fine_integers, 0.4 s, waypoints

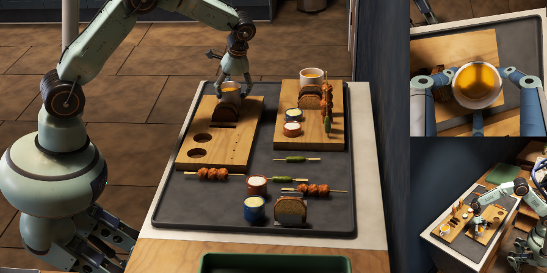R 416 302 892, -21 19 -96, 66 76 0, 73, tips 0 -48 146, 38 21 146, -38 20 146. Base. Camera 717 -1623 1837, -18 85 -50, 98 16 -7
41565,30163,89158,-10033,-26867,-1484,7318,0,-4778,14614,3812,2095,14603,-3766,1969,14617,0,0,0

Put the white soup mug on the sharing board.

41575,30198,88284,-10041,-26864,-1487,5861,0,-3510,14431,1795,1007,14048,-1718,995,14053,-21,-5,2
